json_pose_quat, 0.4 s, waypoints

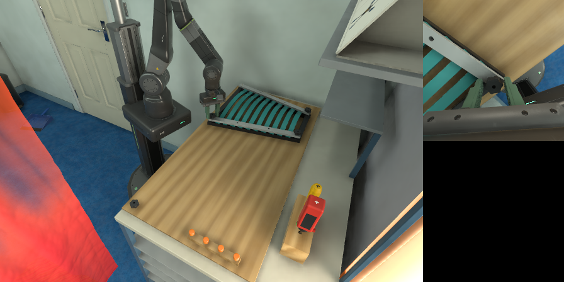R 334 121 62, 0 0 -100, -32 -95 0, 38. Base. Camera 1010 -538 745, -53 52 -67, 69 72 1
{"arm": {"position": [0.334, 0.121, 0.062], "rotation": [0.000, 0.986, -0.164, 0.000], "gripper": 0.038}, "base": [0.000, 0.000, 0.000]}

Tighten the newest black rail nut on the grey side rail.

{"arm": {"position": [0.333, 0.121, 0.061], "rotation": [0.001, 0.989, 0.148, -0.001], "gripper": 0.000}, "base": [0.000, 0.000, -0.001]}
